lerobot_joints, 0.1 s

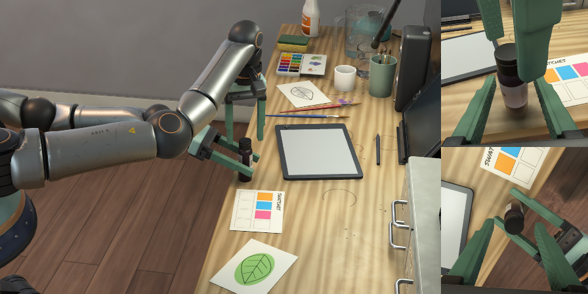R joints 85 22 -56 49 -116 111 139, 588 -246 111, 0 0 -100, -88 47 0, 55. L joints 57 -17 -55 49 -137 29 -6, 596 -257 42, 53 -76 -38, -82 -58 0, 51. Torso joints 191. Camera -261 -1199 837, 55 67 -51, 77 -64 -1
{"right_j1.pos": 85.4, "right_j2.pos": 21.9, "right_j3.pos": -56.0, "right_j4.pos": 49.2, "right_j5.pos": -115.7, "right_j6.pos": 110.7, "right_j7.pos": 139.1, "right_grip.pos": 69, "left_j1.pos": 56.6, "left_j2.pos": -16.6, "left_j3.pos": -55.1, "left_j4.pos": 48.7, "left_j5.pos": -137.1, "left_j6.pos": 28.6, "left_j7.pos": -6.4, "left_grip.pos": 63, "t1.pos": 190.6}

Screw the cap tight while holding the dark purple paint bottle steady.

{"right_j1.pos": 88.4, "right_j2.pos": 22.8, "right_j3.pos": -58.9, "right_j4.pos": 49.4, "right_j5.pos": -112.2, "right_j6.pos": 111.5, "right_j7.pos": 139.7, "right_grip.pos": 81, "left_j1.pos": 55.4, "left_j2.pos": -14.9, "left_j3.pos": -54.9, "left_j4.pos": 52.9, "left_j5.pos": -139.2, "left_j6.pos": 30.5, "left_j7.pos": -4.3, "left_grip.pos": 100, "t1.pos": 190.3}
